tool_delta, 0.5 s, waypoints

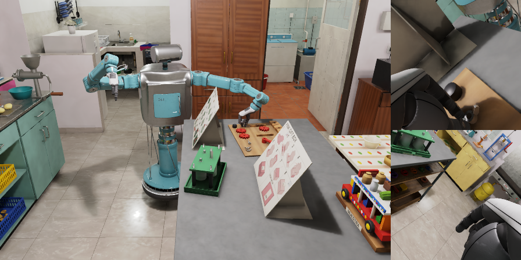R -476 572 1781, 0 100 0, 18 0 -98, 55, tips 15 -1 125, 15 94 125, 6 44 74. L 322 829 1927, 0 100 0, 100 0 3, 0, tips 15 -39 125, 16 -55 126, 6 -44 74. Base. Camera 854, 0 41 91, 100 1 0

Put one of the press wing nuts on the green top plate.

R500500500500500500499t500501500i500500500m500500500 L500500480t501488495i501511495m500500496 B500500500
